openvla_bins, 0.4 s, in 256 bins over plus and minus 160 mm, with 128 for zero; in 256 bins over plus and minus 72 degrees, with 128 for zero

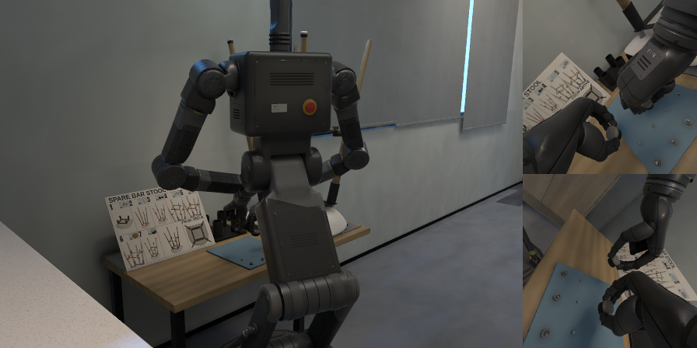R -22 234 1835, -20 91 37, -92 -5 -38, 18, tips 15 29 124, 24 61 126, 7 63 125, -10 42 56, -22 42 51. L -88 210 1758, 0 98 21, 46 19 -87, 18, tips 15 -29 124, 24 -62 125, 5 -64 125, -10 -43 56, -22 -42 51. Base. Camera 1266, 0 -98 -21

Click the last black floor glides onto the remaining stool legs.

152 81 118 124 136 131 10 128 128 128 128 128 128 128 128 128 128 128 128 128 128 128 110 56 133 129 142 131 10 128 128 128 128 128 128 128 128 128 128 128 128 128 128 128 128 128 128
